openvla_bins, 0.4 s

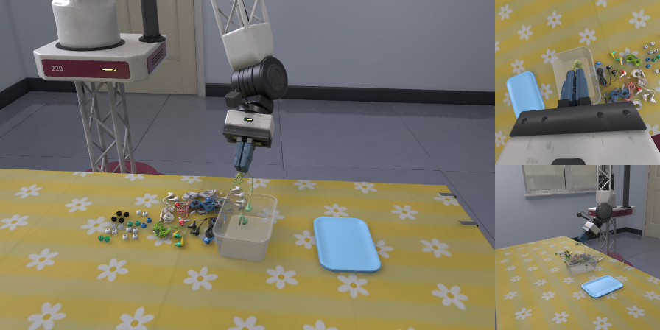R -11 -2 801, -20 94 -27, -97 -14 21, 2. Camera 558, 2 -87 -49

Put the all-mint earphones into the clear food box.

123 175 136 135 130 126 0
